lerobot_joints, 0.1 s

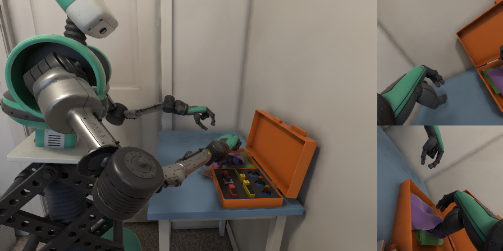R joints 48 52 -63 101 4 -5 33, 596 -94 813, 64 26 -72, 38 71 59, 34, tips 15 22 124, 24 71 126, 6 71 125, -10 40 66, -21 39 60. L joints 27 32 -35 119 -11 -60 55, 582 121 864, 53 -7 -84, -85 -4 -53, 25, tips 15 -27 124, 24 -66 126, 7 -67 125, -10 -40 66, -21 -39 60. Torso joints 203. Base. Camera 196 -760 1175, 29 90 -31, 95 -30 3
{"right_j1.pos": 48.4, "right_j2.pos": 52.1, "right_j3.pos": -63.1, "right_j4.pos": 101.1, "right_j5.pos": 4.0, "right_j6.pos": -4.5, "right_j7.pos": 32.9, "right_grip.pos": 35, "right_thumb_x.pos": 15.0, "right_thumb_y.pos": 22.1, "right_thumb_z.pos": 124.5, "right_index_x.pos": 23.9, "right_index_y.pos": 70.9, "right_index_z.pos": 125.5, "right_middle_x.pos": 6.4, "right_middle_y.pos": 71.1, "right_middle_z.pos": 125.2, "right_ring_x.pos": -9.8, "right_ring_y.pos": 40.1, "right_ring_z.pos": 65.8, "right_little_x.pos": -21.5, "right_little_y.pos": 38.8, "right_little_z.pos": 59.8, "left_j1.pos": 27.3, "left_j2.pos": 32.2, "left_j3.pos": -34.9, "left_j4.pos": 118.7, "left_j5.pos": -10.6, "left_j6.pos": -59.7, "left_j7.pos": 54.6, "left_grip.pos": 26, "left_thumb_x.pos": 15.1, "left_thumb_y.pos": -26.8, "left_thumb_z.pos": 124.2, "left_index_x.pos": 23.9, "left_index_y.pos": -66.5, "left_index_z.pos": 125.6, "left_middle_x.pos": 6.6, "left_middle_y.pos": -66.7, "left_middle_z.pos": 125.5, "left_ring_x.pos": -9.8, "left_ring_y.pos": -39.8, "left_ring_z.pos": 65.9, "left_little_x.pos": -21.1, "left_little_y.pos": -38.7, "left_little_z.pos": 60.0, "t1.pos": 203.1, "forward.pos": 0.0, "left.pos": 0.0, "turn_left.pos": 0.0}

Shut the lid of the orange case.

{"right_j1.pos": 48.8, "right_j2.pos": 52.2, "right_j3.pos": -63.3, "right_j4.pos": 101.3, "right_j5.pos": 4.2, "right_j6.pos": -4.7, "right_j7.pos": 33.0, "right_grip.pos": 35, "right_thumb_x.pos": 15.1, "right_thumb_y.pos": 22.3, "right_thumb_z.pos": 124.4, "right_index_x.pos": 24.1, "right_index_y.pos": 70.2, "right_index_z.pos": 126.0, "right_middle_x.pos": 6.3, "right_middle_y.pos": 71.6, "right_middle_z.pos": 126.0, "right_ring_x.pos": -9.9, "right_ring_y.pos": 40.2, "right_ring_z.pos": 65.9, "right_little_x.pos": -21.2, "right_little_y.pos": 39.1, "right_little_z.pos": 59.1, "left_j1.pos": 27.3, "left_j2.pos": 32.2, "left_j3.pos": -34.9, "left_j4.pos": 118.7, "left_j5.pos": -10.6, "left_j6.pos": -59.7, "left_j7.pos": 54.6, "left_grip.pos": 26, "left_thumb_x.pos": 14.9, "left_thumb_y.pos": -26.2, "left_thumb_z.pos": 124.5, "left_index_x.pos": 23.5, "left_index_y.pos": -67.2, "left_index_z.pos": 126.0, "left_middle_x.pos": 6.6, "left_middle_y.pos": -66.7, "left_middle_z.pos": 125.5, "left_ring_x.pos": -9.9, "left_ring_y.pos": -39.8, "left_ring_z.pos": 65.7, "left_little_x.pos": -20.8, "left_little_y.pos": -38.7, "left_little_z.pos": 60.0, "t1.pos": 203.1, "forward.pos": 0.1, "left.pos": 0.0, "turn_left.pos": 0.0}
